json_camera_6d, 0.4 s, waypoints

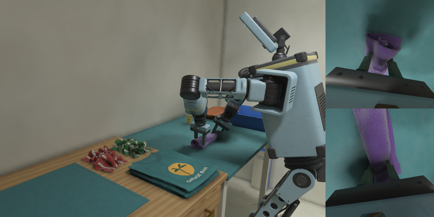R 343 175 1645, -43 85 30, -71 -53 47, 35. L 227 201 1528, 6 91 42, -79 -21 58, 42. Base. Camera 1381, 2 -97 -24
{"right": {"position": [0.343, 0.175, 1.645], "rotation": [-0.555, 0.015, -0.832, -0.712, -0.526, 0.465], "gripper": 0.035}, "left": {"position": [0.227, 0.201, 1.528], "rotation": [-0.615, 0.363, -0.701, -0.786, -0.212, 0.580], "gripper": 0.042}, "base": [0.000, 0.000, 0.000]}

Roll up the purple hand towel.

{"right": {"position": [0.337, 0.176, 1.651], "rotation": [-0.560, 0.012, -0.828, -0.724, -0.494, 0.482], "gripper": 0.018}, "left": {"position": [0.236, 0.200, 1.521], "rotation": [-0.622, 0.362, -0.694, -0.782, -0.263, 0.564], "gripper": 0.023}, "base": [0.000, 0.000, 0.000]}
